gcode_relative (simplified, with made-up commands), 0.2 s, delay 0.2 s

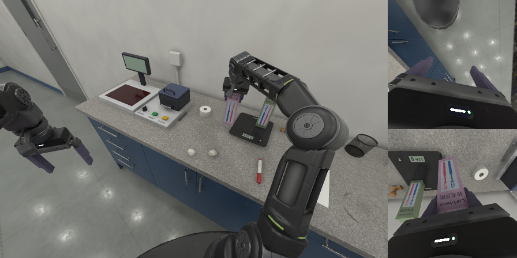R 658 -400 228, 42 -26 -87, 53 85 1, 62. L 444 311 217, 0 0 -100, 0 100 0, 110. Camera 52 -22 669, 69 -19 -70, -26 -96 0

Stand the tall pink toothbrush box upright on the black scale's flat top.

T1 G91 G1 X-3.5 Y-35.9 Z-8.7 A-0.1 B0.0 C-4.6 S58.7
T2 G91 G1 X0.2 Y-0.4 Z0.0
